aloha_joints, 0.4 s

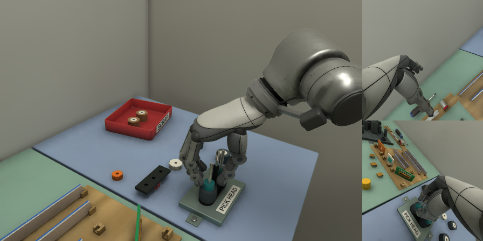R joints 10 53 -36 128 36 -59 20, 502 -240 914, 1 1 -100, 80 59 2, 22, tips 15 32 134, 25 69 135, 7 70 136, -11 65 132. L joints 42 38 -34 119 31 -100 55, 649 183 1101, 0 0 -100, -100 0 0, 104, tips 9 10 133, 25 -112 135, 6 -113 135, -11 -113 131. Torso joints 843. Base. Camera 302 77 1220, 58 -67 -48, -74 -67 5
[0.740, 0.658, -0.601, 2.070, 0.533, -1.740, 0.962, 1.00, 0.009, 0.010, 0.133, 0.025, -0.112, 0.135, 0.006, -0.113, 0.135, -0.011, -0.113, 0.131, 0.168, 0.930, -0.630, 2.227, 0.623, -1.026, 0.345, 0.21, 0.015, 0.032, 0.134, 0.025, 0.069, 0.135, 0.007, 0.070, 0.136, -0.011, 0.065, 0.132, 0.843, 0.000, 0.000, 0.000]

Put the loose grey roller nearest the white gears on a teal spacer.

[0.741, 0.658, -0.601, 2.070, 0.533, -1.740, 0.962, 1.00, 0.009, 0.010, 0.133, 0.025, -0.112, 0.135, 0.007, -0.113, 0.135, -0.011, -0.113, 0.131, 0.237, 1.005, -0.572, 2.310, 0.732, -1.111, 0.398, 0.45, 0.013, 0.019, 0.134, 0.025, 0.083, 0.135, 0.007, 0.083, 0.136, -0.011, 0.082, 0.131, 0.842, 0.000, 0.000, 0.000]
